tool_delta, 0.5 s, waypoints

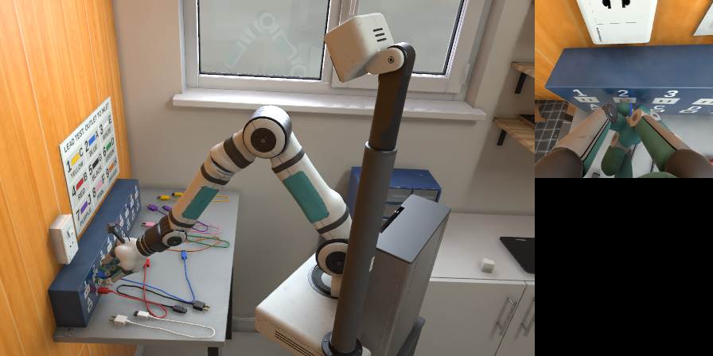R -429 837 933, -83 56 -8, 43 71 56, 24, tips 0 24 109, -22 9 81, 15 22 146, 5 -8 128, -25 -7 146. Base. Camera 944, 3 48 88, 100 -5 0

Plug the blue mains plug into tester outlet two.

R496506494493498499507t500504491i503498513m499499500r505495492l501500500 B500500500
